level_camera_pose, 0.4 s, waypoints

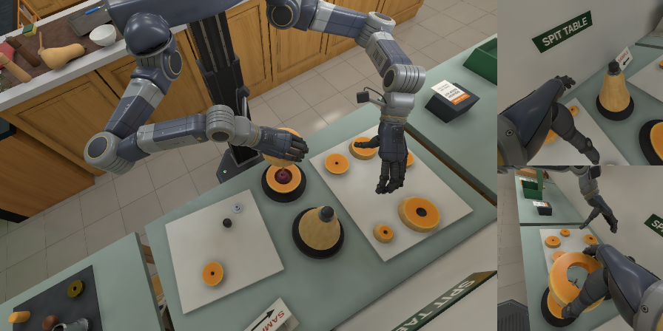R 19 600 394, 15 94 30, 96 -7 -26, 96, tips 16 -20 119, 20 112 120, 4 114 121, -13 109 120, -28 105 102. L 245 618 309, -33 93 -13, -15 9 99, 96, tips 15 32 111, 21 -124 112, 4 -125 113, -12 -125 109, -29 -121 89. Base. Camera 866, -12 87 48, 99 14 0
R505650349515594530596493474096t500500500i500500500m500500500r500500500l500500500 L561654327467593487485509599096t500500500i500500500m500500500r500500500l500500500 B500500500

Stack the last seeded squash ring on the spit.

R505650349516594530596492474096t498512503i501490503m500493502r500492502l499502498 L577648322472594479457508590096t499500501r500499500
